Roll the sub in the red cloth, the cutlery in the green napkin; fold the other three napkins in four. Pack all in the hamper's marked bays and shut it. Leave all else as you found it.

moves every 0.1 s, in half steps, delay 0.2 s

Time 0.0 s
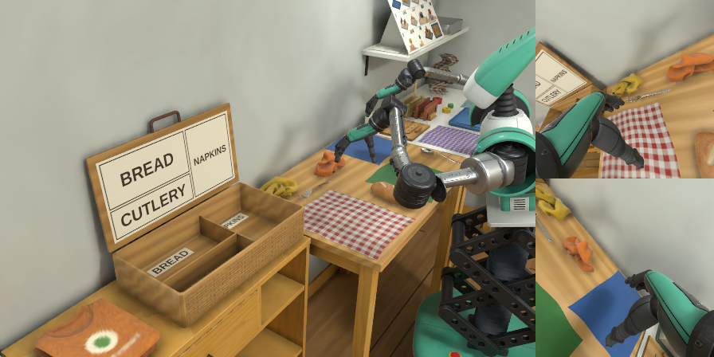C528 R609683732501600501405500533096t515488623i521606624m504606625r487607622l472604602e712657743 L567682634500600500595500468096t515512623i521394624m504394625r487393622l472396602e591661544

hold
B499502499
B497508496
B495516491
B493524487
B490531483
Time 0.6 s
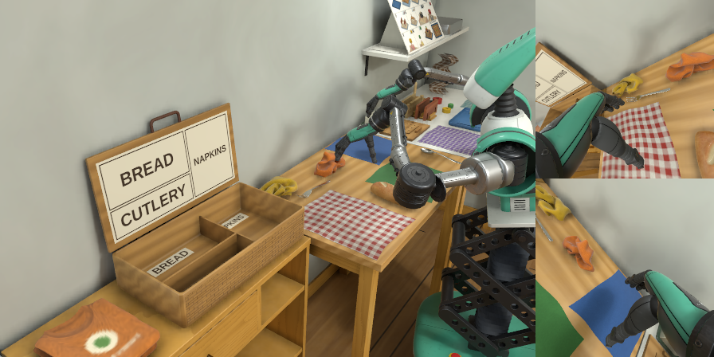C528 R610683731501600500406501534096t515488623i521606624m504606625r487607622l472604602e713657740 L568682633500600500594500467096t515512623i521394624m504394625r487393622l472396602e590661542

B488538479
B486544475
B485549473
B483553471
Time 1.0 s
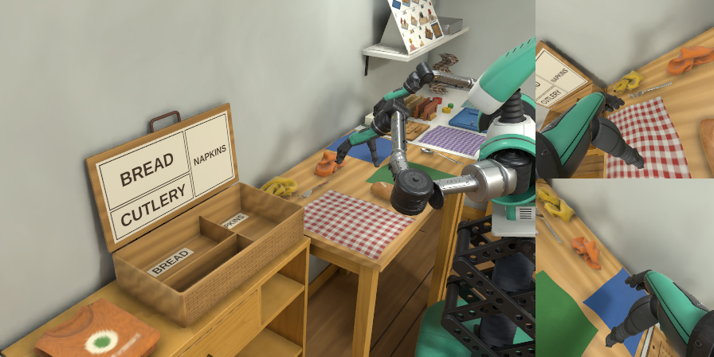C528 R618683717501600500408501540096t515488623i521606624m504606625r487607622l472604602e720657723 L569682622500600500592500461096t515512623i521394624m504394625r487393622l472396602e585661532

B483557469
L500500498 B483558468
B483558468
B482557469
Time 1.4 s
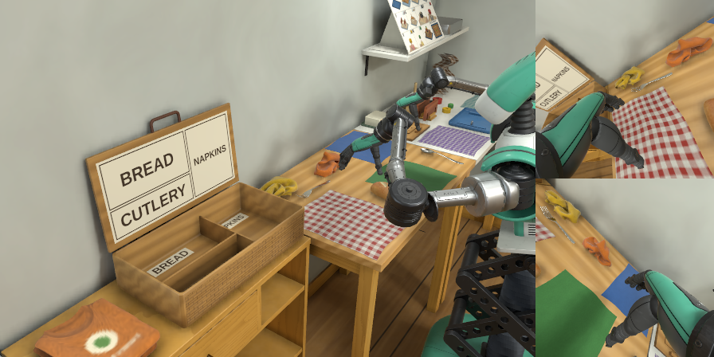C528 R625683701501600500412500547096t515488623i521606624m504606625r487607622l472604602e728657696 L569682611500600500589501454096t515512623i521394624m504394625r487393622l472396602e577661518

B483555470
B484551472
B486547474
B487541477
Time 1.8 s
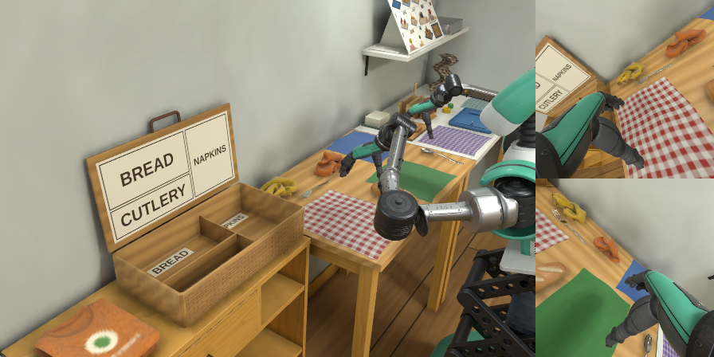C528 R633683681501600500417500555096t515488623i521606624m504606625r487607622l472604602e734657669 L568682596500600501584501445096t515512623i521394624m504394625r487393622l472396602e569661505

B489535481
B491528485
R502500502 B494520489
B496511493
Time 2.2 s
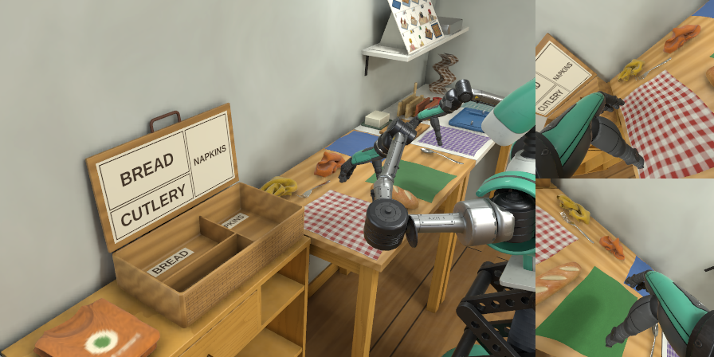C528 R636683670501600501420500560096t515488623i521606624m504606625r487607622l472604602e737657651 L566682588500600501581501441096t515512623i521394624m504394625r487393622l472396602e562661496

hold
hold
hold
hold
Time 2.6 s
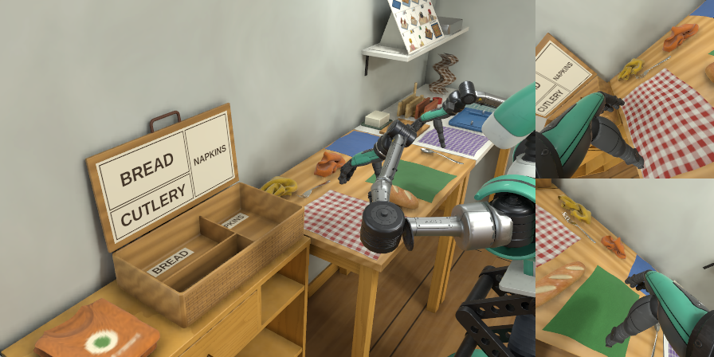C528 R636683669501600500420500560096t515488623i521606624m504606625r487607622l472604602e737657647 L566682588500600500580500440096t515512623i521394624m504394625r487393622l472396602e561661495

hold
R500494498 L500496498
R502484500e500494500 L502482500e504506506
R502466500500500502500e498486498 L502464500500500502500e513504509
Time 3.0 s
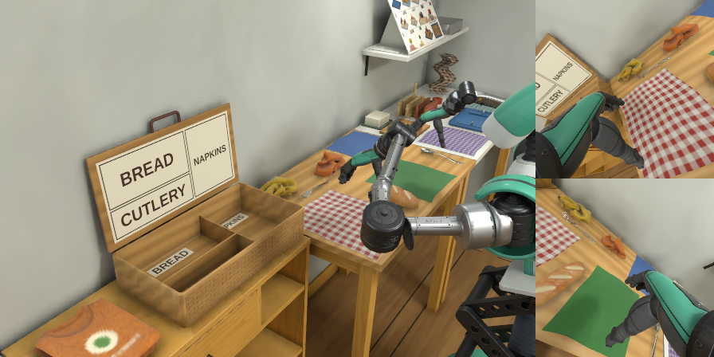C528 R636683668501600500420501560096t515488623i521606624m504606625r487607622l472604602e737658647 L566682588500600500580500440096t515512623i521394624m504394625r487393622l472396602e561661495

R502448498502500502500e496480498 L504450498e519490509
R504442498e488480501 L504442498e521480509
R502442498e486476501 L502442500e519476511
R498450500e490470499 L498450500500500500500e519474507
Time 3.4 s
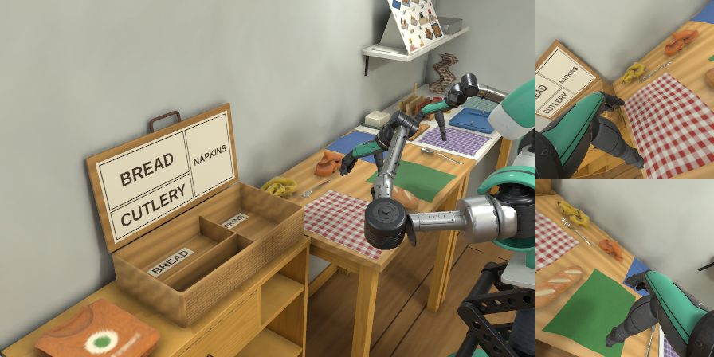C528 R637673669500600501420499560096t515488623i521606624m504606625r487607622l472604602e736654647 L567672588499600501580501440096t515512623i521394624m504394625r487393622l472396602e564659497

R496456500e494464498 L498458502e518474503
R498458500e496462496 L500458500e518474503
R500458500e496460496 L500458500e519476507
R500464500e498458496 L498464500e519482507
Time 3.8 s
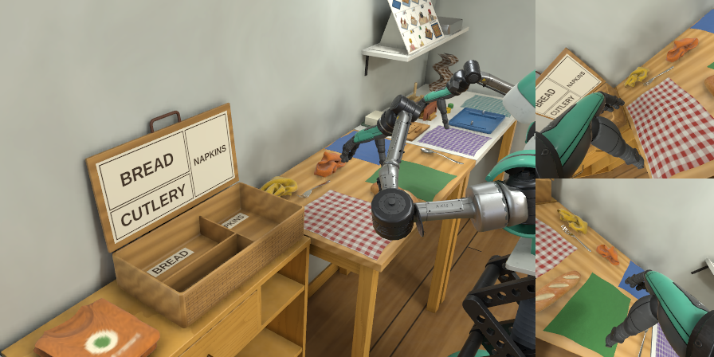C528 R637663669500600501420500560096t515488623i521606624m504606625r487607622l472604602e734647647 L567662588499600501580501440096t515512623i521394624m504394625r487393622l472396602e568653499

R498476500500500498500e502460496 L500478502e521492507
Re502476498 L500492502500500498500e517506507
R498500500 Le508510505
L498504500
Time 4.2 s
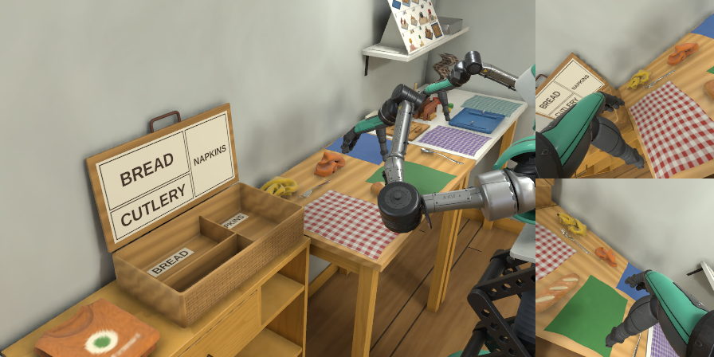C528 R637658669501600501420501561096t515488623i521606624m504606625r487607622l472604602e734640646 L567657588500600501580500440096t515512623i521394624m504394625r487393622l472396602e572651500

hold
hold
hold
R500498498498500502500
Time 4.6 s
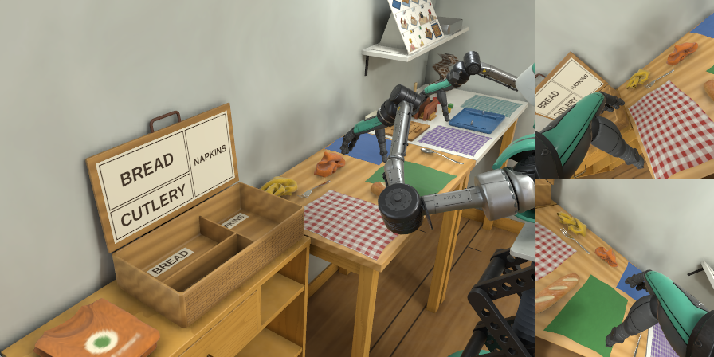C528 R636658669501600501420501561096t515488623i521606624m504606625r487607622l472604602e734640646 L566657588500600500580500440096t515512623i521394624m504394625r487393622l472396602e572652500

R492502497494502504500
R484506495491506509500
R475508492485508513500
R467510486479512520500e498502500
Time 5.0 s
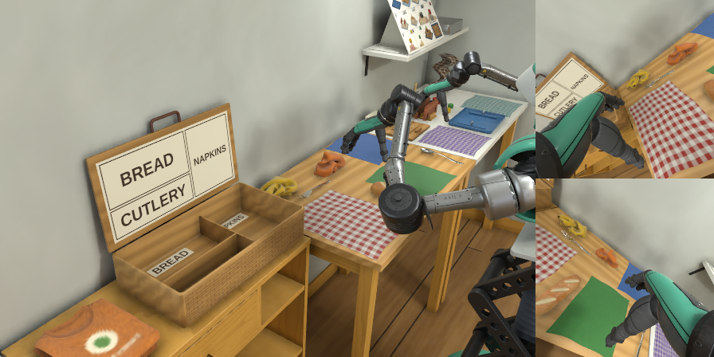C528 R635659668498600497422500562096t515488623i521606624m504606625r487607622l472604602e734641646 L566657588500600501580500440096t515512623i521394624m504394625r487393622l472396602e572652500

R458512481472514524500e500502500
R452514473464516529500e498506500
R447512462456514531500e496508500
R446504448450510534500e502506498
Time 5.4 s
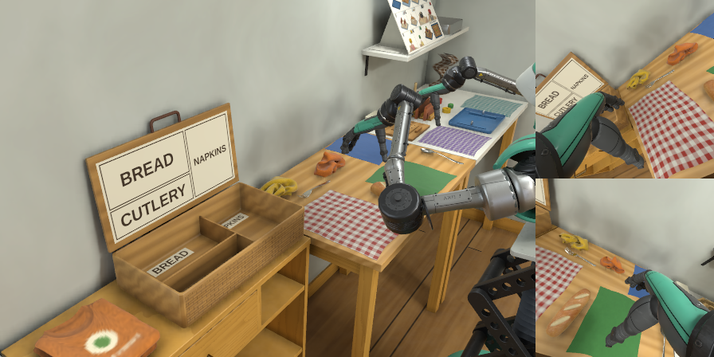C528 R626661664481596479428501569096t515488623i521606624m504606625r487607622l472604602e733642646 L566657588500600501580500440096t515512623i521394624m504394625r487393622l472396602e572652500

R451492435446504534500e506502498
R461480427446496534500e510494497
R472468424446492532500e516496495
R479454429448494532500e518490495
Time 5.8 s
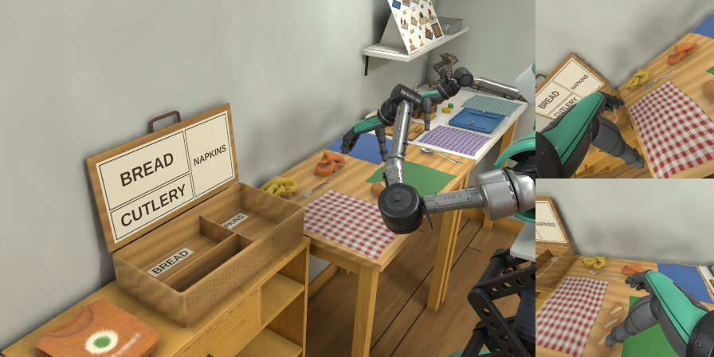C528 R613659648457571444428511569096t515488623i521606624m504606625r487607622l472604602e733643646 L566657588500600500580500440096t515512623i521394624m504394625r487393622l472396602e572652501

R483448435446496532500e518486495
R486442449444500532500e522488494
R489436465440506532500e520484495
R491438483438514529500e518484495
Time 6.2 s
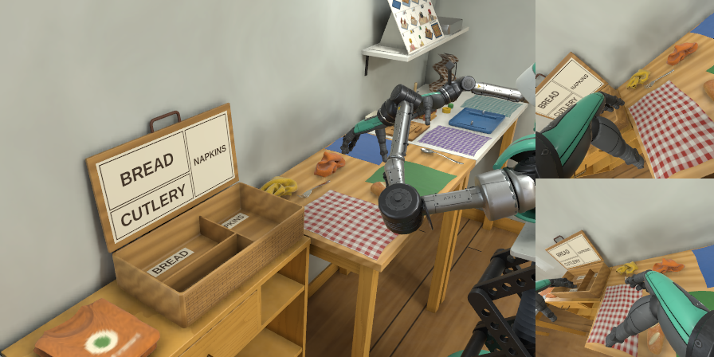C528 R610648636447539425424518563096t515488623i521606624m504606625r487607622l472604602e737641645 L566657588500600501580500440096t515512623i521394624m504394625r487393622l472396602e572652500

R490438503436522527500e520488493
R492446523432528523500e518488493
R493456541427534517500e514486495
R490468557421538514500e508496497
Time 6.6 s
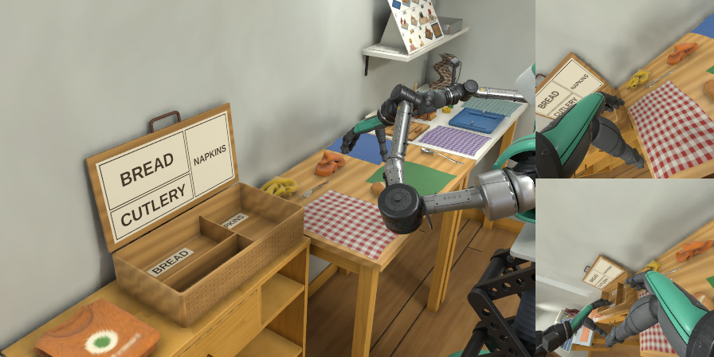C528 R607633637430486430430535563096t515488623i521606624m504606625r487607622l472604602e740638644 L566657588500600501580500440096t515512623i521394624m504394625r487393622l472396602e572652500

R487478569411540513500
R483492575398540509500
R481514572390538506500e477528508
R479534564386536502500e471540508
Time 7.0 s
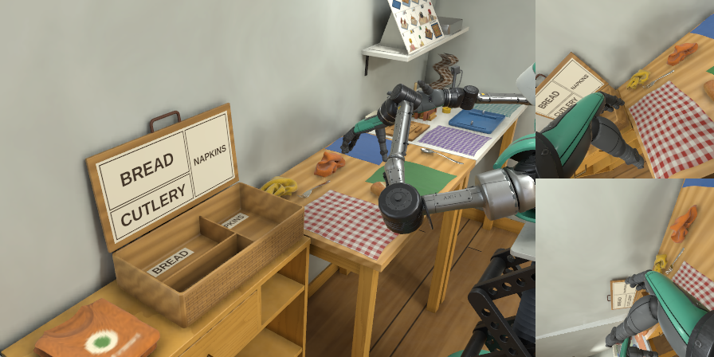C528 R604629654418447477443568546096t515488623i521606624m504606625r487607622l472604602e740638644 L566657588500600500580500440096t515512623i521394624m504394625r487393622l472396602e572652500

R480566550383532497500
R479584536383532491500
R478606524383532485500
R473620514382532483500
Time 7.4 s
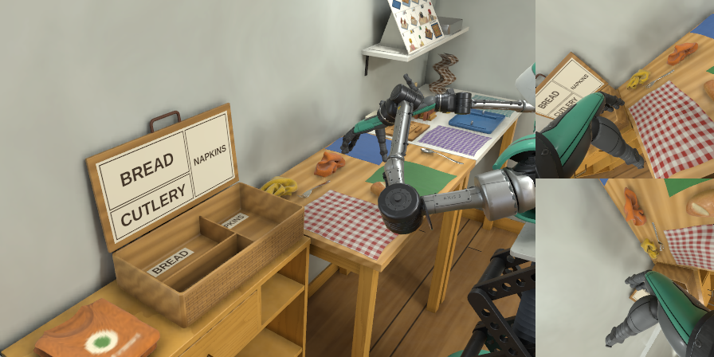C528 R600644666420458542450587492096t515488623i521606624m504606625r487607622l472604602e733646645 L566657588500600501580500440096t515512623i521394624m504394625r487393622l472396602e572652500

R466632504382532479500
R461634487384532474500e418546502
R461626463388532470500e414534500
R470610446395530468500e417528496
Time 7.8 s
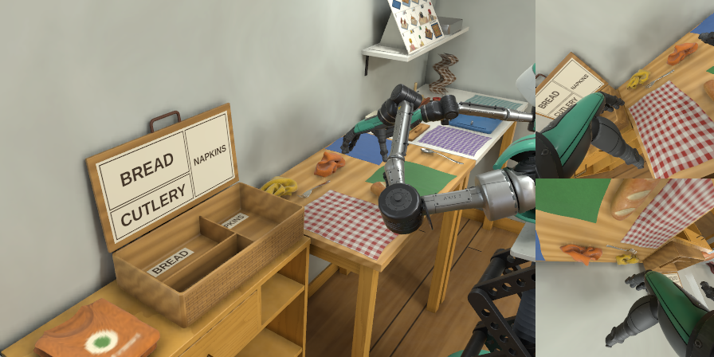C528 R594674667433520572453563438096t515488623i521606624m504606625r487607622l472604602e719656646 L566657588500600500580500440096t515512623i521394624m504394625r487393622l472396602e572652501

R486588441403530465500e431518495
R506568445413530464500e448510496
R523546454423532464500e466504497
R533532461431530465500e478502498
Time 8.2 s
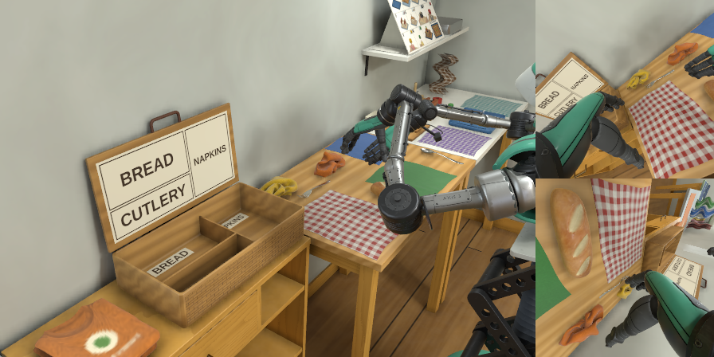C528 R593694654461577551446525420096t515488623i521606624m504606625r487607622l472604602e705660646 L566657588500600500580500440096t515512623i521394624m504394625r487393622l472396602e572652500

R534518469439528466500
R532508476448524470500
R528500478456520475500
R525498482464516479500
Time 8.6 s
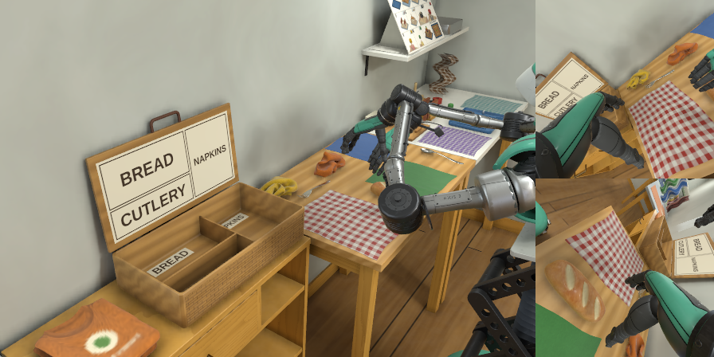C528 R601698647488598518434506425096t515488623i521606624m504606625r487607622l472604602e701661645 L566657588500600501580500440096t515512623i521394624m504394625r487393622l472396602e572652500

R521496488473512482500
R515496491481508487500
R508498495489506493500
R502498498
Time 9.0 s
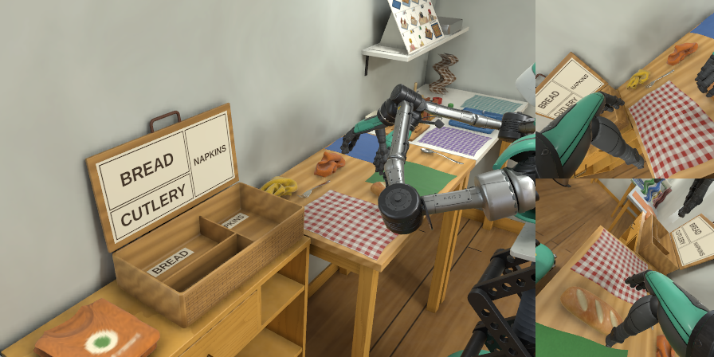C528 R606697643499600501428500430096t515488623i521606624m504606625r487607622l472604602e700661645 L566657588500600501580500440096t515512623i521394624m504394625r487393622l472396602e572652500

hold
hold
hold
R502512500 L494518476500502500500t500495501i500505501m500505500r500505500l500503502
R502526500 L486536451500506500500t500490501i500510501m500511500r500511500l500508504
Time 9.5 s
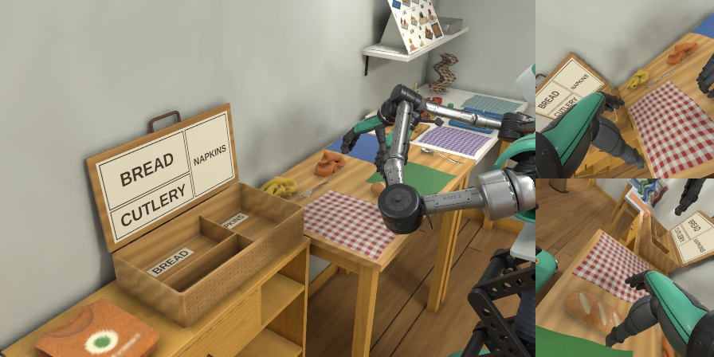C528 R606697643500600500428500431096t515488623i521606624m504606625r487607622l472604602e700661645 L566657588500600501580500440096t515512623i521394624m504394625r487393622l472396602e572652500

R502534498 L481544437500508500500t500488501i500512501m500512500r500512500l500509504
R500532498 L481542437500506500500t500487500i500512500m500512500r500512500l501508504
R502532500 L483542439500506500500t500489500i500511500m500512500r500511500l501506503
R502530500 L484544441498506500500t500491500i500504500m500503500r500506500l500506502
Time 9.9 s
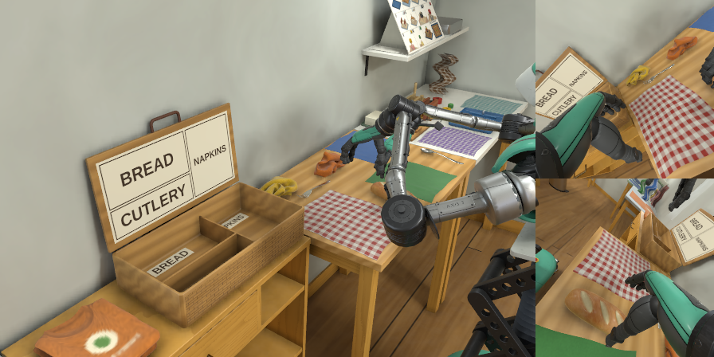C528 R606702643500600500428500431096t515488623i521606624m504606625r487607622l472604602e701663644 L563664578500600501578501437079t515500624i521407626m504406625r488405622l472404606e573657485

R502532500 L484544441498508500500t500498500m500501500r500501500
R502532500 L484544441500508500500t500497500i500502500m500501500r500502500l500503500
R500530500e502504498 L483544439500506500500t500485499i500509500m500506500
R500530498e502504498 L481544439500506500500t499500500i500501500m500502500l499496499
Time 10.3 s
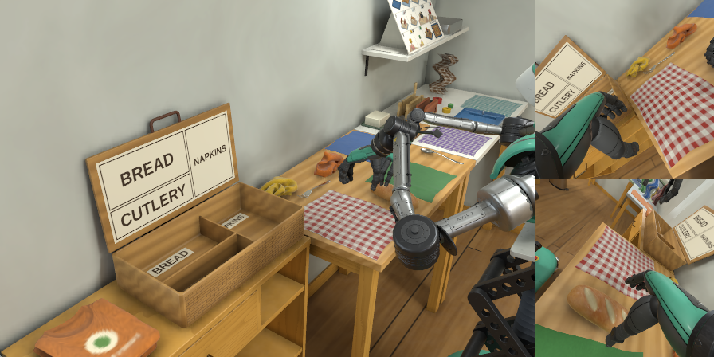C528 R606710643500600500428500431096t515488623i521606624m504606625r487607622l472604602e701665643 L559675564499600500574501433063t515491624i521414626m504413625r488413622l473415610e577657468

R502530500 L481542439500506500500t500504500i500499500m500501500l499497499
R502532500 L484544441500506498500l500501500
R502532500 L484544441500506498500l500500499
R502530500 L484540443500506500500
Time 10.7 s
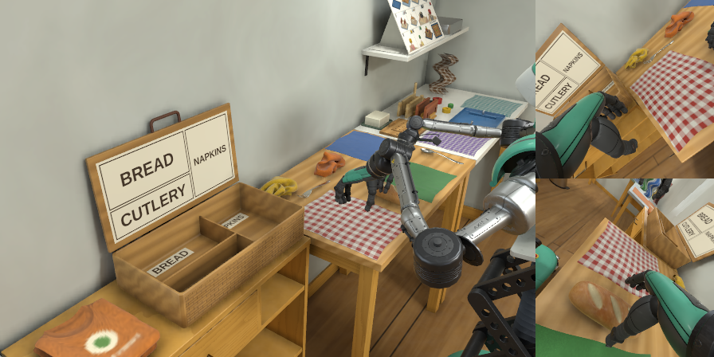C528 R606717643500600500428500431096t515488623i521606624m504606625r487607622l472604602e701667642 L555684552499600500571500430058t515490624i521416626m504416625r488415622l473414610e583651451

R500518500 L489524463
L495508486
hold
hold
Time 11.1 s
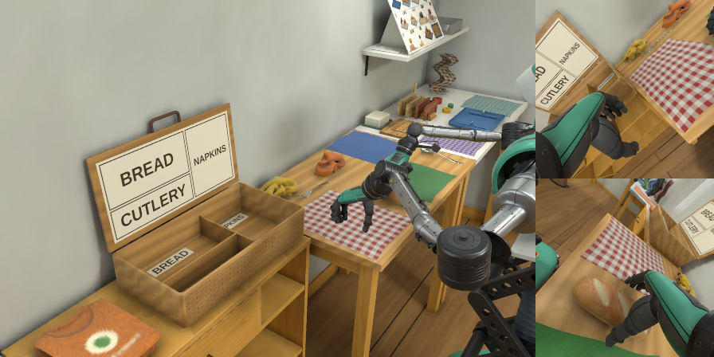C528 R607721643500600500428500431096t515488623i521606624m504606625r487607622l472604602e701668641 L553689544499600500569501428059t515490624i521416626m504416625r488415622l473413609e587643442

Rt500502501i500498501m500497500r500497500l500498501
Rt500505501i500495501m500495500r500495500l500497502
Rt500504501m500495500r500495500
Rt500506501i500494500m500495500r500495500
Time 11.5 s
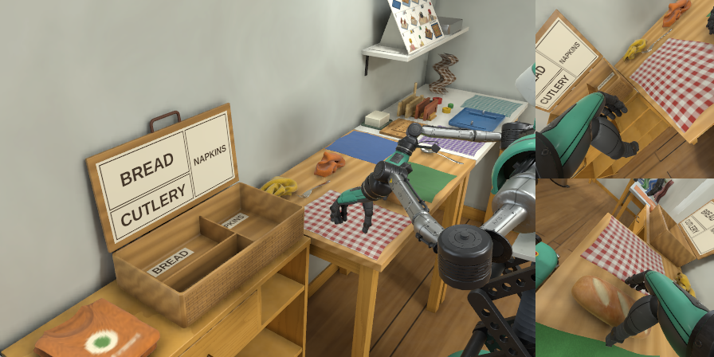C528 R607721643500600500428500431095t515492624i521601625m504602625r488602622l472602604e701668641 L553689544499600500569500428059t515490624i521416626m504416625r488415622l473413609e587643442

Rt500506500i500495500m500495500r500495500l500497502
Ri500495500m500495500r500495500l500496502
Rt500504500i500495500m500495500r500495500
Rt500505500i500495500m500495500r500495500l500498501
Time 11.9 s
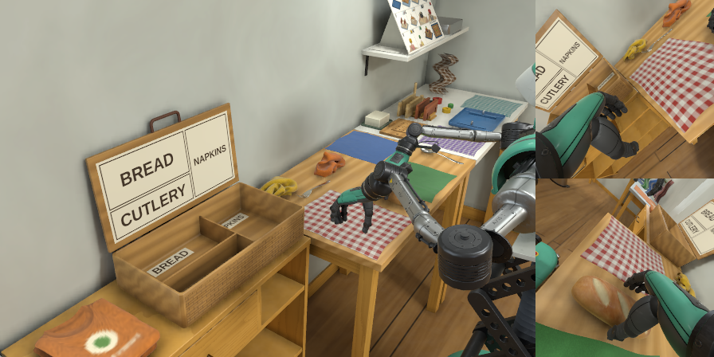C528 R607721643500600500428500431083t515498624i521596625m504597625r488597622l472599605e701668641 L553690544499600500569500428059t515490624i521416626m504416625r488415622l473413609e587643442

Rt500506500i500495500m500495500r500495500l500498501
Rt500505500i500495500m500495500r500495500l501498501
Rt500505500i500495500m500495500r500495500l501497501
Rt500505500i500495500m500495500r500495500l500496502
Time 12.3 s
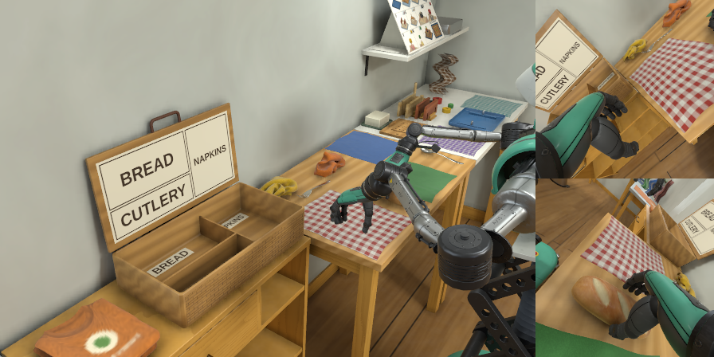C528 R607721643500600500428500431071t515504624i521589625m504590625r488590622l472596607e701668641 L553689544499600500569500428059t515490624i521416626m504416625r488415622l473413609e587643442

Rt499500500i500495500m500495500r500495500
Rt500499500i500495500m500495500r500495500l500495502
Rt500498500i500495500m500495500r500495500l500492501
Rt500499500i500495500m500495500r500495500l500494501
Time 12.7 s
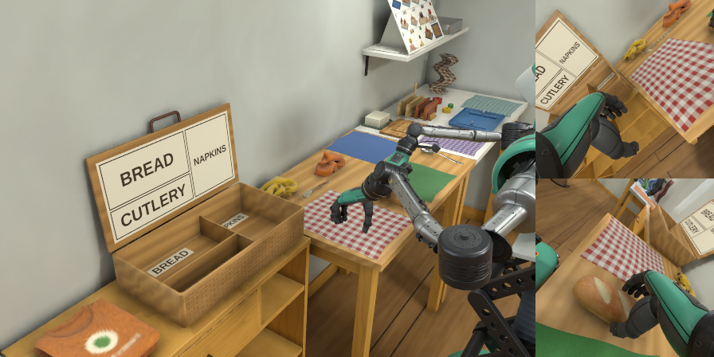C528 R607721643500600500428500431062t515505624i521582625m504583625r488583622l472590609e701668641 L553689544499600500569500428059t515490624i521416626m504416625r488415622l473413609e587643442

Ri500495500m500495500r500495500l500496500
Ri500501500m500495500r500495500l500496500
Rt500501500i501500500m499500500r500495500l500495500
Rt500506500i500498500m500500499r500496500l500493500
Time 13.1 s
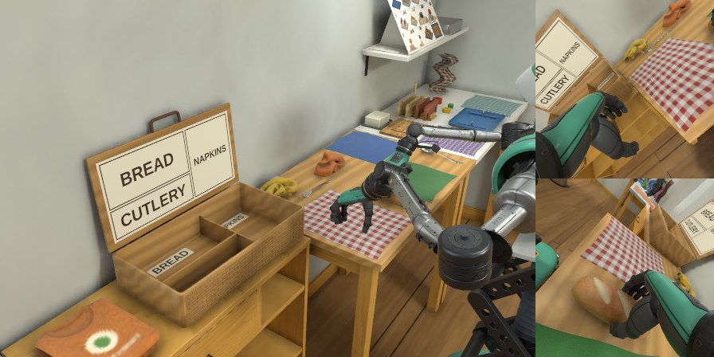C528 R606721643500600500428500431059t515504624i521579625m504578625r488577622l472582610e701668641 L553689544499600500569500428059t515490624i521416626m504416625r488415622l473413609e587643442

Rt500511500i500495499m500499499
Rt500513500i500494500m500497500
Ri500494499
Rt500512500i500492500m500496500r500497499l500497500
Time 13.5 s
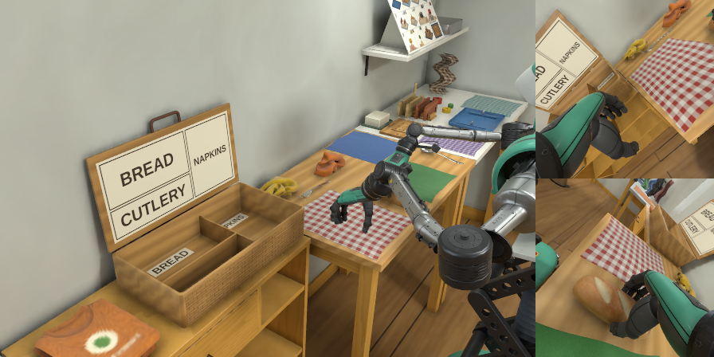C528 R607721643500600500428500431055t515507624i521577625m504578625r488575622l472576610e701668641 L553689544499600500569500428059t515490624i521416626m504416625r488415622l473413609e587643442

Ri500492499m500495499
Rt500512499
hold
R500496500498502500500
R496476496498512500500
R491454491500522500500
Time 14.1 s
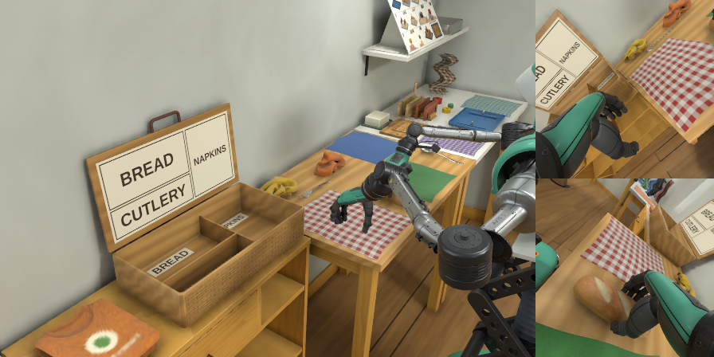C528 R607721643500600500427500431051t515509624i521575625m504576625r488574621l472574610e701668641 L553690544499600500569500428059t515490624i521416626m504416625r488415622l473413609e587643442

R487448487500528500500t500512499i499491499m500495499l500497500
R485458483500530500500
R478474480498532500500
R474488476498534500500
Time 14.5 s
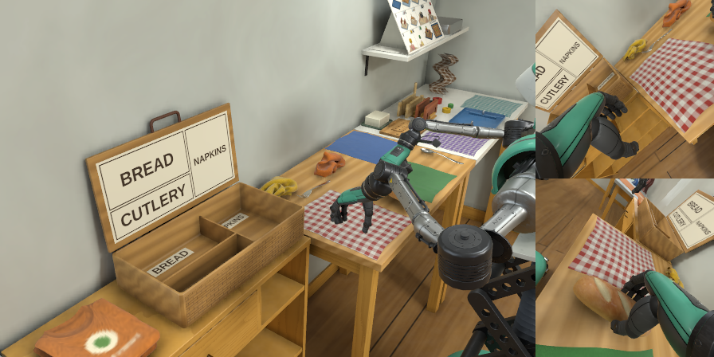C528 R604712641500600500416500446049t515510624i521574625m504575625r488573621l472571610e703666643 L553689544499600500569500428059t515490624i521416626m504416625r488415622l473413609e587643442

R470496470500536500500
R465496464500536500500
R459492457498536502500
R454492453498538502500
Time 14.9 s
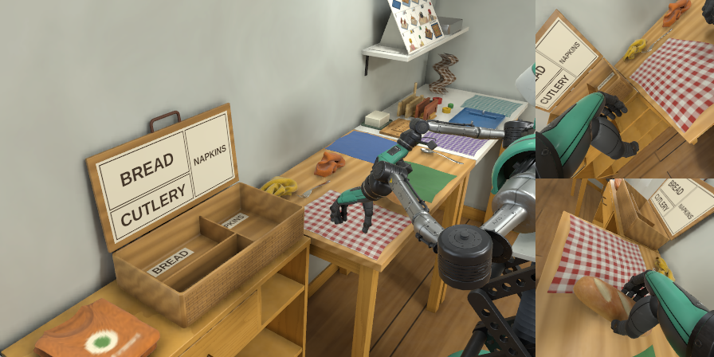C528 R596710634501600500404501472048t515511624i521573625m504574625r488573621l472571610e702667642 L553689544499600500569500428059t515490624i521416626m504416625r488415622l473413609e587643442

R452494451500538500500
R450496450500538500500t501513499i500492499m501495500l500499500
R450496448500536500500e446514476
R450496450500536500500e444512472
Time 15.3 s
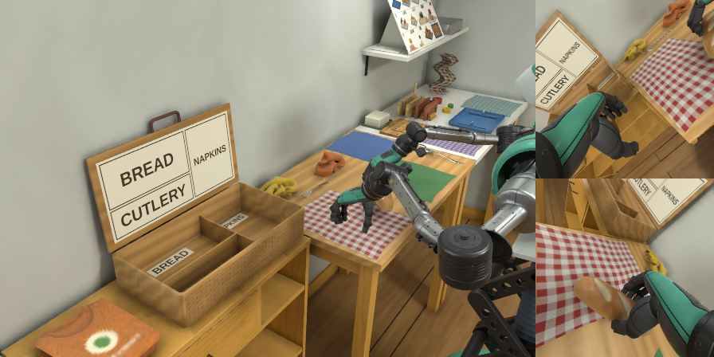C528 R588710625500600500400500496047t515511624i521573626m504574625r488573621l472570610e694671638 L553689544499600500569500428059t515490624i521416626m504416625r488415622l473413609e587643442

R452496451500538500500e442514468
R452498451500538500500
R455498455500536500500
R459498459500536500500
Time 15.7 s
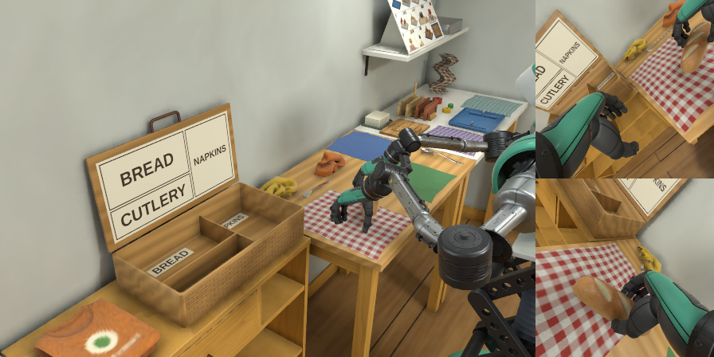C528 R576709614500600500403500526046t515512624i521573626m504574626r488572621l472570610e681674631 L553690544499600500569500428059t515490624i521416626m504416625r488415622l473413609e587643442

R465498464500538502500
R470498470500536502500
R474508474500528500500
R476520478500520500500
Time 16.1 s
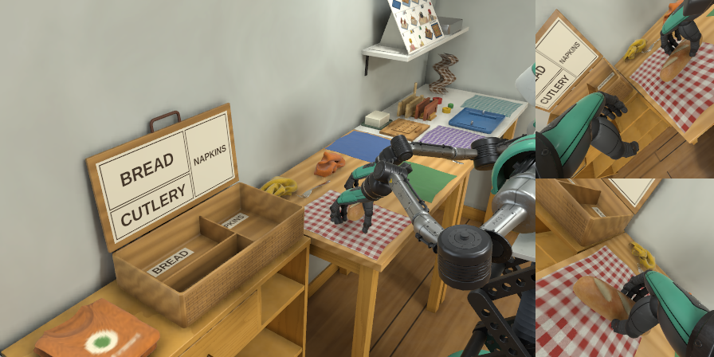C528 R569709608500600500412500548046t515512624i521573626m504573626r488572621l472570610e670676623 L553689544499600500569500428059t515490624i521416626m504416625r488415622l473413609e587643442

R481530483500518500500
R485534489500516500500
R494530494500510500500
R498524498
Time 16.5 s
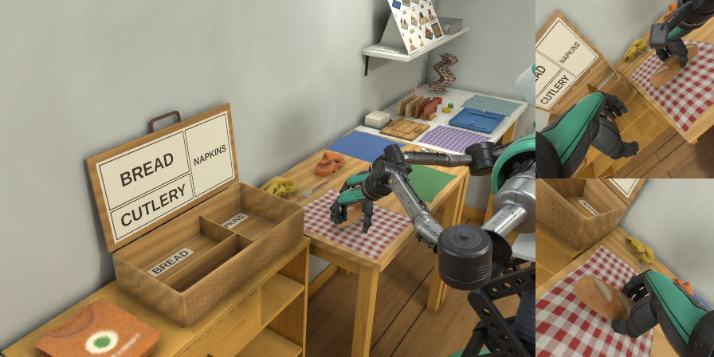C528 R565715605500600500420500559046t515512624i521573626m504573626r488572621l472570610e665677616 L553690544499600500569500428059t515490624i521416626m504416625r488415622l473413609e587643442

R502520500
R500516500
R500510500
R500502500
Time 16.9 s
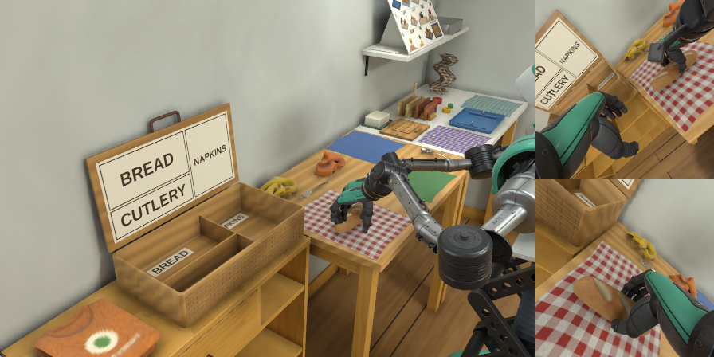C528 R565720604500600500421500561046t515512624i521573626m504573626r488572621l472570610e665678615 L553689544499600500569500428059t515490624i521416626m504416625r488415622l473413609e587643442

Rm499495498l500499500
hold
hold
hold
